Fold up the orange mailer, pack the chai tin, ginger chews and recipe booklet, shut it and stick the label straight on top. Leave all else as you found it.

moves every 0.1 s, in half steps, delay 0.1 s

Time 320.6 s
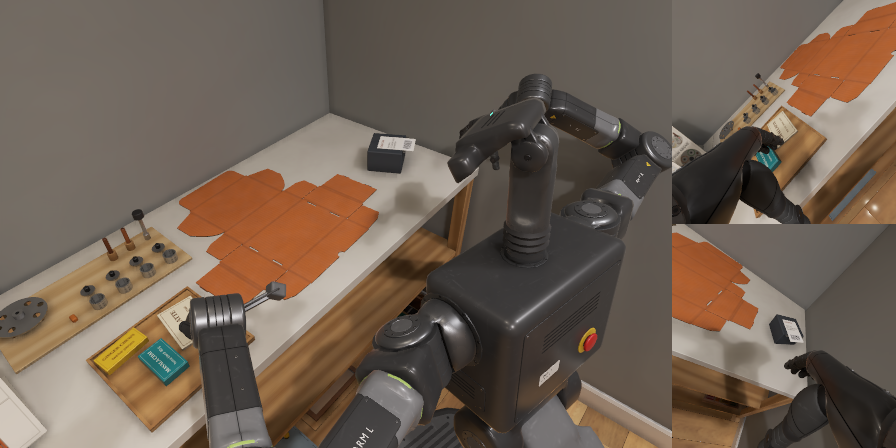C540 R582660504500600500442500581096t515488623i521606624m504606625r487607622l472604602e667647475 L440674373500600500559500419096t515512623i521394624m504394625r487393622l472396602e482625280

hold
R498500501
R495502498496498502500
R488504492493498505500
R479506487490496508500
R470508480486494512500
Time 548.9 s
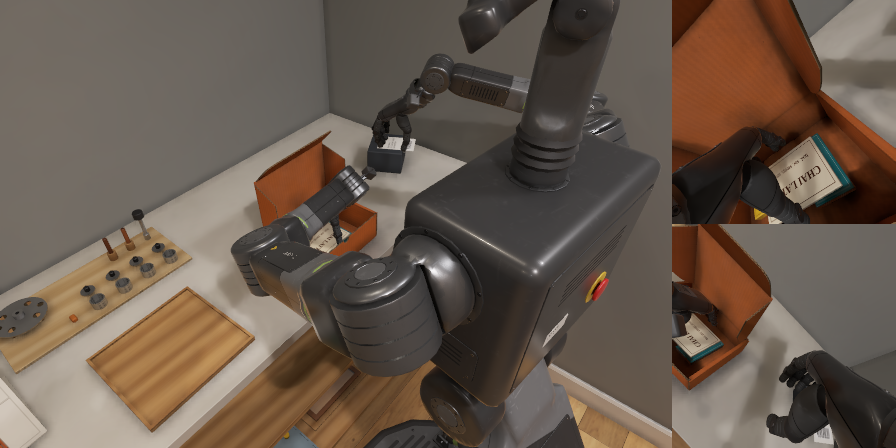C540 R524651513504600498413505549048t515516625i521578626m504578626r488579622l473581609e615615476 L481689472500600500577500436096t515509624i524397625m506398625r490461564l478461559e462630386

R415432494494506490500t500499500i500501500m500501500 L521428467l501500501e477474497
R417430487494506492500t500499500r500501500 L543448446500500500500e481490491
R421432481494508492500t500498500i500502500m500501500r500501500l500501500 L542470424e478504479
R420436474494508492500r500501500 L520484412e465510462
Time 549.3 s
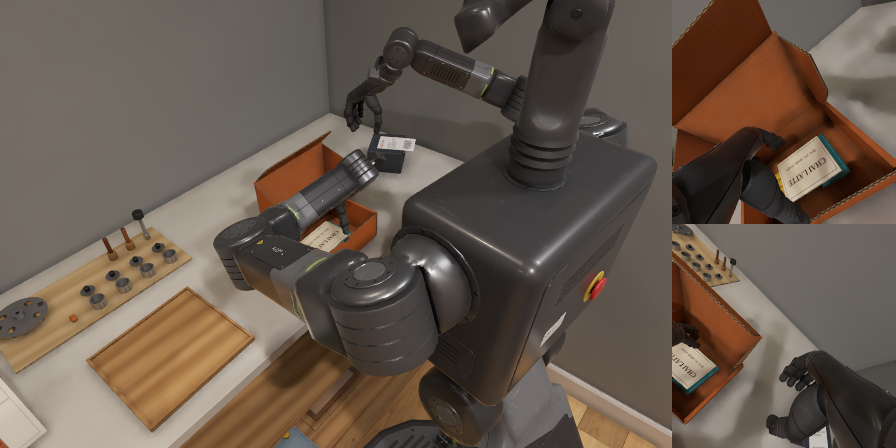C540 R507637511511599492416514553050t515514625i521579626m504579626r488580621l473582609e593611481 L488678462499600500577501436096t515509624i524397625m506398625r490460566l479461560e457628383

R417442467494508492500m500501500r500501500l500501500 L488492408e453508448
R412452460494508490500r500501500 L459496411e443504435
R412464454494508490500t500499500i500501500m500501500r500502500l500501500 L442496416e438498424
R413478445494506490500m500501500 L438496417e441494420
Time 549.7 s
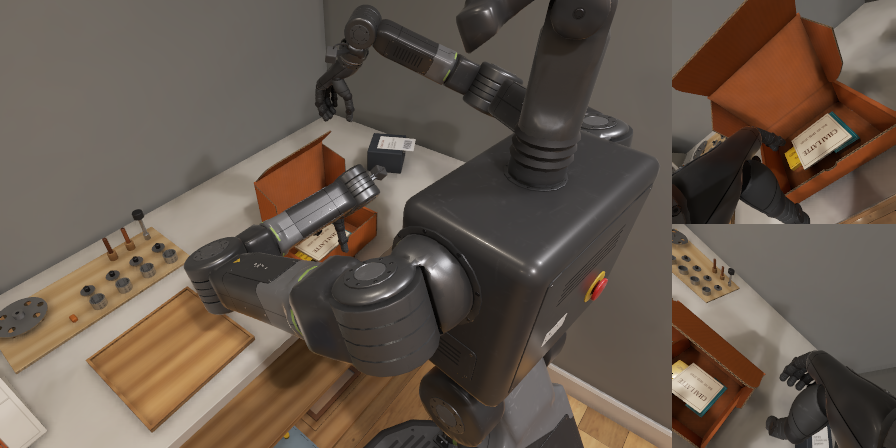C540 R489627504518597486421522557052t515513625i521580626m504580626r488581621l473583609e571603480 L481676444499600500577501436096t515509624i524397625m506398625r490460566l479461560e446628370

R415490440494506492500t500499500i500502500m500502500l500501500 L438496417e445492414
R416500437494508492500t500499500m500501500 L438496417e450488410
R421508435494508492500 L451496434
R424512432497506493500 L474498463
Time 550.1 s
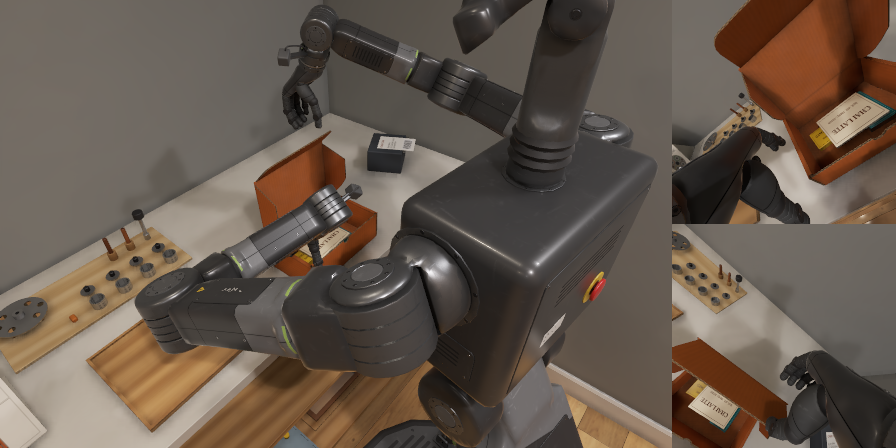C540 R471627491523595480426531559055t515512625i521582626m504582625r488582621l473584609e552599472 L469676428500600500577500436096t515509624i524397625m506398625r490460566l479461560e436626352

R444512443498504494500
R476506473 L503498501
R498500494
hold
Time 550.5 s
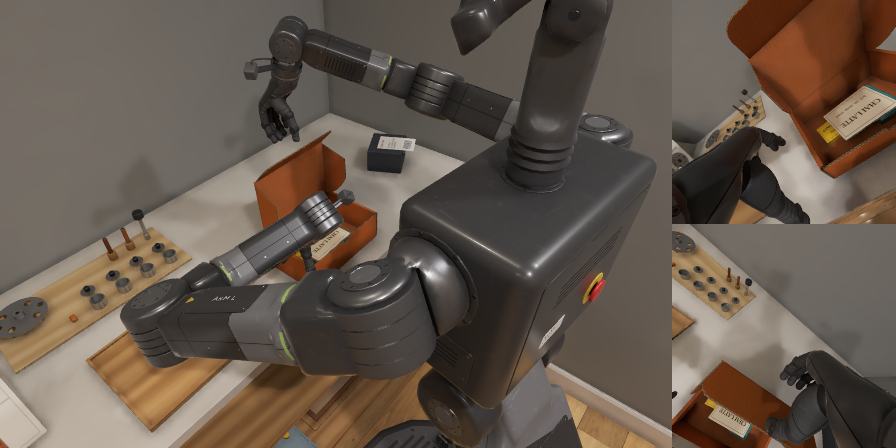C540 R464629484526594479428533560055t515512625i521582626m504582625r488582621l473584609e544598467 L467676427500600500577500436096t515509624i524397625m506398625r490460566l479461560e435626351

hold
hold
hold
R501496497
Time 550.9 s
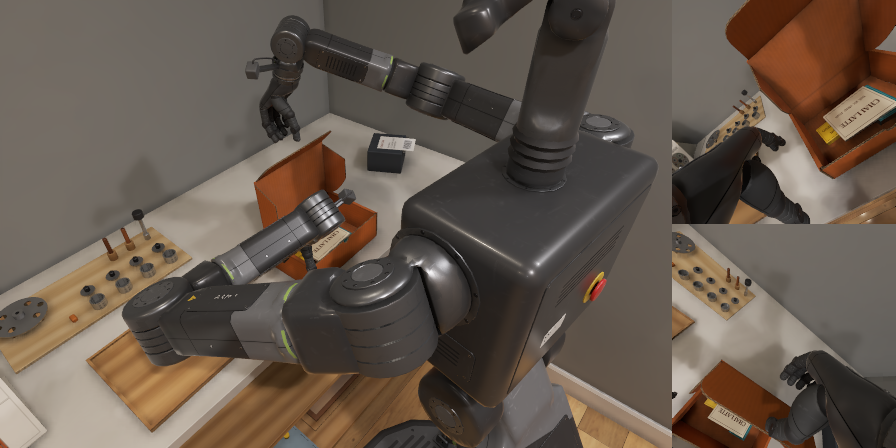C540 R464629484525594479427533560055t515512625i521582626m504582625r488582621l473584609e544598468 L468676427500600500577500436096t515509624i524397625m506398625r490460566l479461560e435626351

hold
hold
hold
R504528500 L492492497500502500500t500497500i500503500m500502500
R509558501501502502500 L483486496500504500500t500494501i500501500
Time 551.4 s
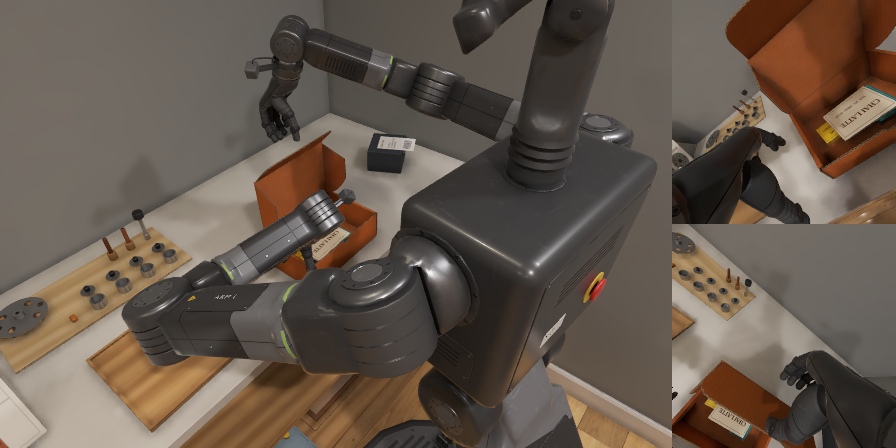C540 R464630484525594479427533560055t515512625i521582626m504582625r488582621l473584609e544599468 L467675427500600500576500435095t515508624i524399626m506398625r490460566l479461560e435626351

R512570497 L476482495500504500500t500497500
R514562492 L479482496500504500500t500495500i500504500m500505500
R518560486e525536509 L481482495500504500500
R522558485501500502500t500503500i500498500m500497500r500497500l500498500e531536511 L479482496503506501500t499495500i500504500m500505500
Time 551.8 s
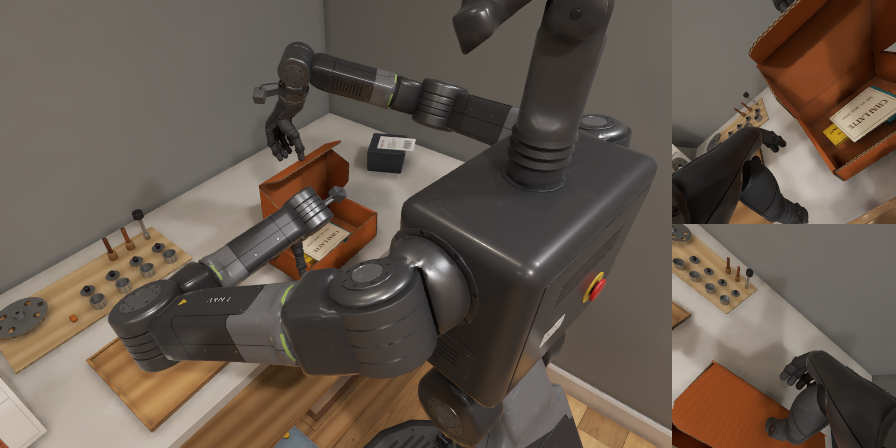C540 R466644483525595479428532561057t515510624i521582626m504582625r488582621l473584609e549608470 L462672426500600499574500433083t516502625i524403626m506403625r490460566l479461560e433623347

R522542485506500508500t500506500m500499500l500497500 L479482496t499496500i500503500m500505500
R522528485512502513500t501517498i500494499m500497499r500495500l500495500 L478484494500504500500t500496500i500504500m500505500
R522520485515502515500t501514499i500496499 L477484497500504500500t500496500m500505500
R520516485515500515500t501508500i500499500m500499500 L477484497500504500500t500496500i500503500m500505500
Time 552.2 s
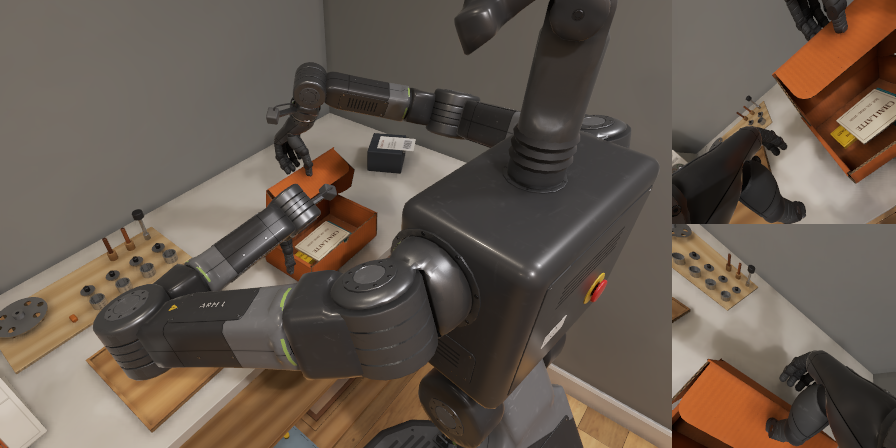C540 R470650479517597485426523563047t515516624i521577625m504579625r488577622l473579609e557614473 L457669425500600501572501431073t515497624i524408626m506409625r490460566l479461560e431620342

R520516485514500518500i500502500m500501500 L477484497500504500500t500496500i500503500m500505500
R522518485515500520500 L477484497500504500500t500496500i500506500m500505500
R529518477520500522500t501506500i500497500m500497500r500496500l499496500 L479484496500506500500t500496500i500503500m500505500
R539524469523500525500 L480482493t500496500i500505500m500505500
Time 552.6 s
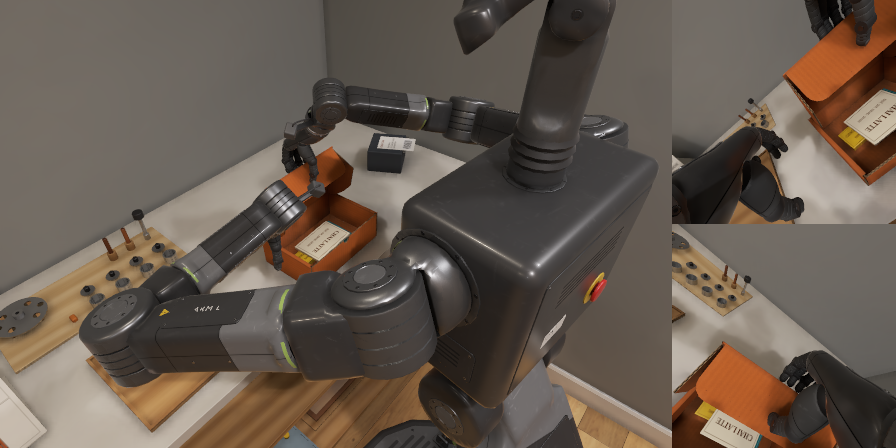C540 R474653476504600497424505565045t515519624i521578625m504579625r488576622l473578609e568620475 L452666424500600500570500428063t515492624i524413626m506415625r490460566l479461560e429618338

R543530463525500529500r500499500l500497500 L481482495500504500500t500496500m500505500
R545536462523500529500r500499500 L479482496500504500500t500496500i500506500m500505500e493480483
R542542465523500529500 L479484496500506500500t500496500m500504500
R538546467525500529500t500506499i500497500m500497500l500498500e564546487 L479484496t500496500i500504500m500505500
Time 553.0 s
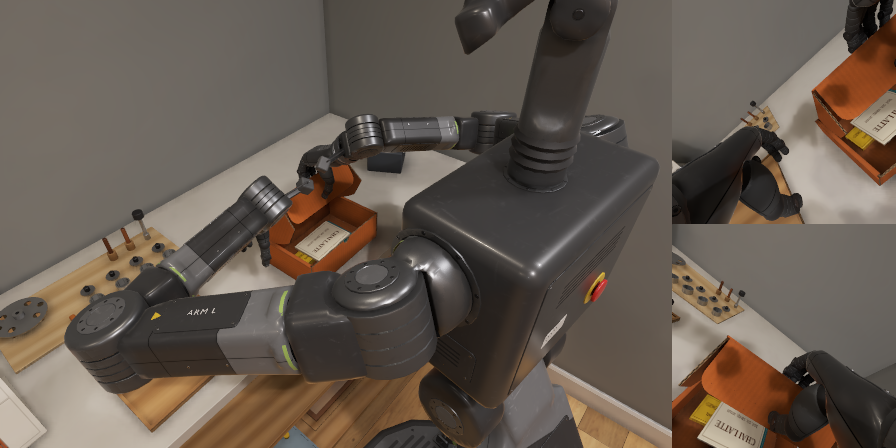C540 R481659470483597515426477563042t515519624i521577625m504577625r488576622l473575609e582629475 L448663423500600500567500426052t515487624i524418626m506421625r490460566l479461560e428614334

R535552470525500529500 L477484497500504500500t500496500i500505500m500504500
R532552474525500529500 L476482495500504500500t500496500i500505500m500505500
R528556478523500529500t501507499 L476482495500504500500t500496500i500505500m500504500
R522558480522500528500 L479484496500506500500t500496500i500506500m500505500
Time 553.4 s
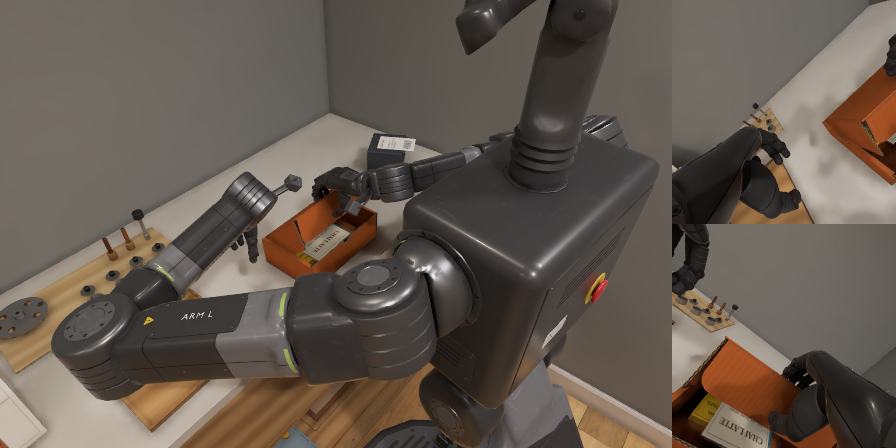C540 R487669465463587532434451557042t515519624i521576625m504576625r488575622l473573609e594640469 L443659422500600500565500424042t515482624i524424626m506427625r490460566l479461560e427612331

R518554482517500521500 L479484496t500496500i500506500m500504500
R515544485512500513500t500505500m500499500e519526479 L480484498500504500500t500496500i500505500
R511524489501500502500t500502500i500499500m500499500 L486490497t500495500
R508512492492500492500t500499500i500500499m500500499r500501500 Lt500497499i500503499m500502499
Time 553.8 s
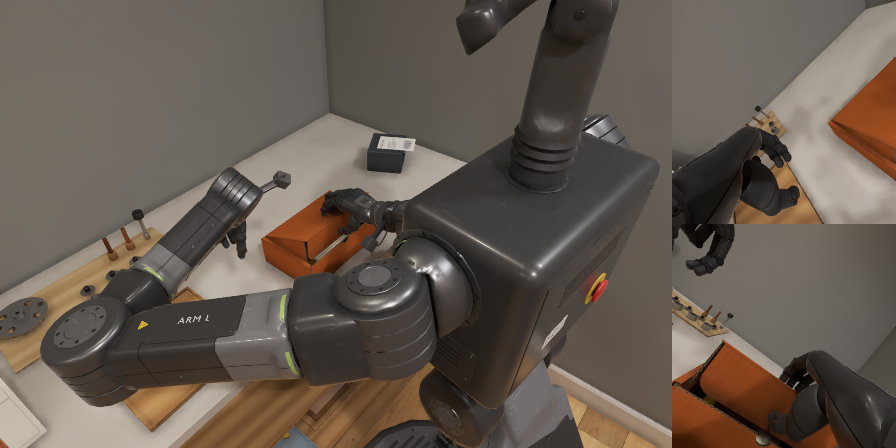C540 R490677462454580539439440552044t515518625i521577626m504577625r488575622l473573609e599646465 L439657422500600500563500422031t515477625i524431626m506431625r490460566l479461560e427610328

R508504492490500487500i500501500m500500499l500502500 Lt501492499i500505499m500504499r500500498l500500498
R507502491490500487500i500499500m500499500l500501500 Lt500499500i501500500m501500500r500500501l500501500
R509500490488500487500t500502500i500499500m500499500r500501500l500502500 Li500498501m500498501r500500501
R509502490488500487500t500498500i500502500m500502500r500504500l500505500 Lr500500501l500500501
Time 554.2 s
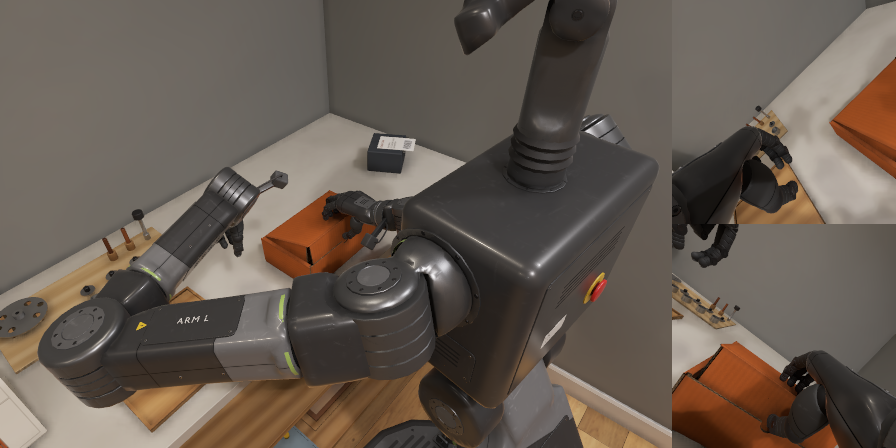C540 R492678460462587532434450556048t515517624i521579625m504580625r487577622l473574609e598644466 L438657422500600500563500422027t515474624i524432626m506432625r490460566l479461559e427610328

R512504487488500486500t500491500i500508500m500508500r500510500l500512500 Li500499500m500499500
R514508486488500486500t500497500i500503500m501502500r500504500l500507500
R515510485487500484500t500494500i500506500m501505500r500506500l500509499
R518514486486500482500
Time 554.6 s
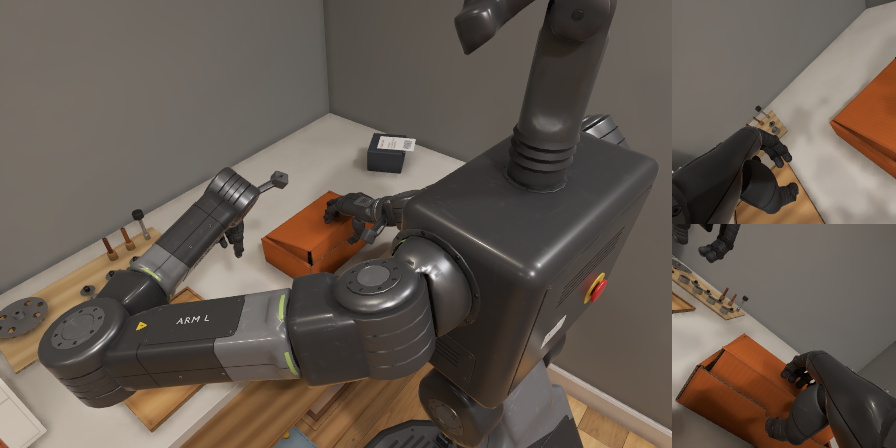C540 R495680457472593524430463560061t515511625i521587625m504588626r487584622l473585609e597643467 L438657422500600500563500422028t515475624i524431626m506431625r490460566l478461560e427610328

R516516487484500483500t500493500i500506500m500505500r500506500
R514518488485500485500m500502500
R511516491490500487500t500497500i500501500
R508516494494500492500i500498500m500498499e495494504
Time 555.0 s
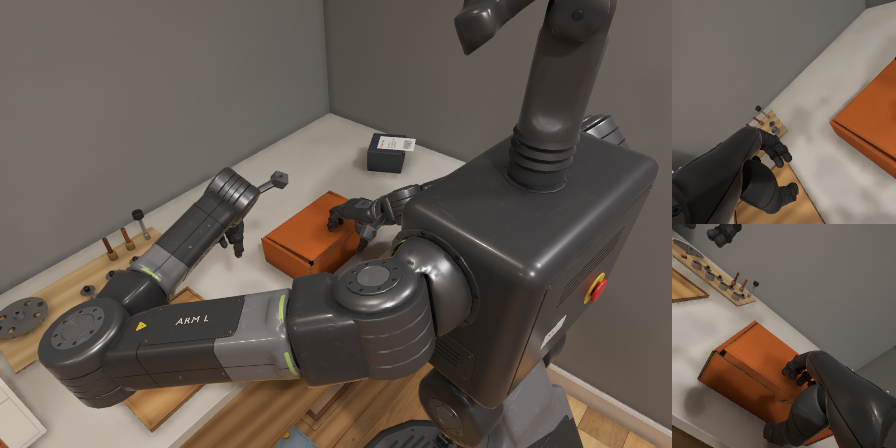C540 R498684455482597515426477563074t515504625i521592626m504595625r487590622l473589609e596643468 L438657422500600500563500422028t515475624i524431626m506431625r490460566l478461560e427610328

R504510498496500495500m500497499
R502500499i500497500m500496500
R502480499m500496500
R502458499
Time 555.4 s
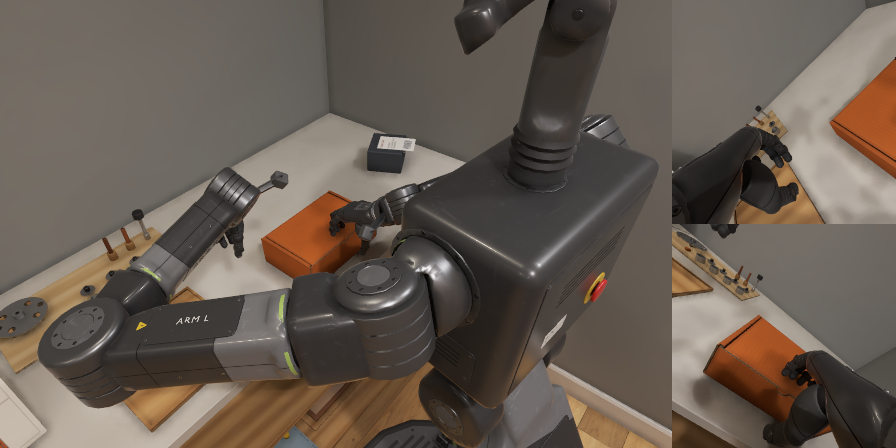C540 R498684454484598513426479563071t515504625i521589625m504591625r487590622l473589609e595641468 L438657422500600500563500422028t515475624i524431626m506431625r490460566l478461560e427610328

R502430499m500498500
R500416504
R493430529
R484458550e498466520
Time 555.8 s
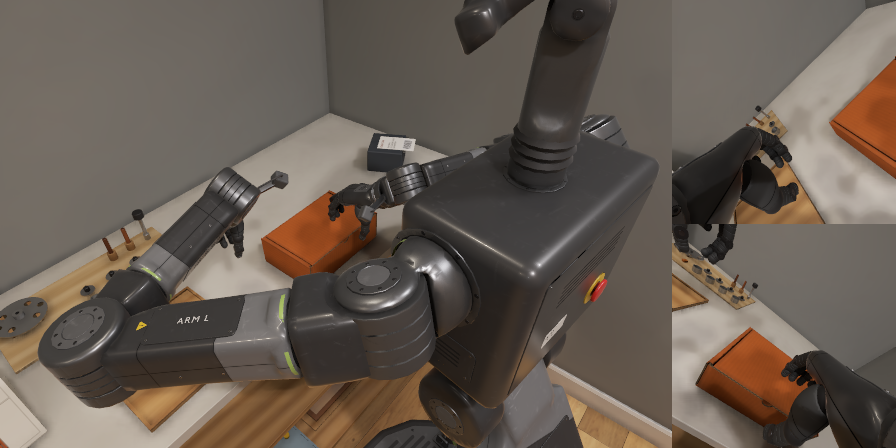C540 R497670457484598513426479563070t515504625i521589625m504589625r487590622l473589609e594636472 L438657422500600500563500422028t515475624i524431626m506431625r490460566l478461560e427610328

R489482541500502500500
R496492517
hold
hold
